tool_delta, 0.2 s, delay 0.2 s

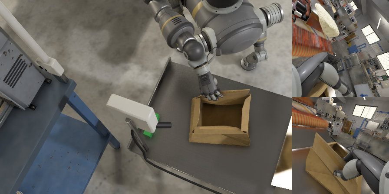R 100 1114 491, 41 90 -13, 2 -16 -99, 1, tips 15 30 105, 20 45 106, 3 42 104, -10 40 101, -23 39 91. L 355 780 525, -79 -5 -61, -55 -38 74, 81, tips 13 10 103, 18 -89 104, 3 -89 105, -11 -90 102, -24 -88 86. Camera 1216, -15 90 41, 99 16 0

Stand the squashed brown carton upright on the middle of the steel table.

R500500500500500500510t499496499i500509499m500507500r500509501l499508501 L500500500
